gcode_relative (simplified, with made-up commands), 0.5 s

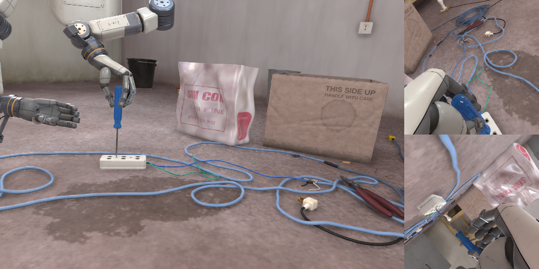R 391 -26 122, 74 67 3, -64 72 -28, 50, tips 15 14 124, 21 79 125, 4 79 125, -12 80 122, -27 82 109. L 432 123 190, 28 2 -96, -23 -97 -9, 10, tips 15 -34 123, 21 -57 126, 3 -61 124, -13 -52 122, -28 -55 109. Camera 1246 157 329, -93 25 -26, 24 97 7

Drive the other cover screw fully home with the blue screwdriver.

T1 G91 G1 X0.0 Y-0.1 Z0.0 A0.0 B0.0 C0.0 S49.9
T2 G91 G1 X1.9 Y-1.6 Z-1.4 A-0.2 B-0.1 C-56.4 S0.5
